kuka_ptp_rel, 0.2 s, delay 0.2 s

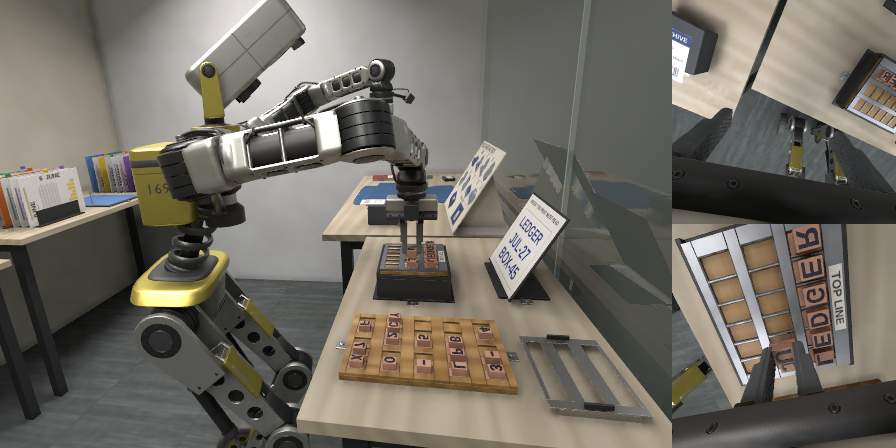R joints 101 17 -110 88 -78 74 -9, 462 -43 865, 0 0 -100, 97 -24 0, 21. L joints 125 51 -106 91 112 -102 40, 446 276 1067, 0 0 -100, 0 -100 0, 110. Torso joints 343. Base. Camera 274 -892 1183, 2 96 -28, 100 -3 -5

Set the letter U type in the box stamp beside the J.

R: PTP_REL {A1 -0.54, A2 -0.06, A3 -0.29, A4 -0.16, A5 -0.42, A6 -0.48, A7 -0.01}
R: GRIP(0.0)
L: PTP_REL {A1 -0.02, A2 -0.07, A3 -0.01, A4 -0.06, A5 0.00, A6 0.01, A7 0.00}
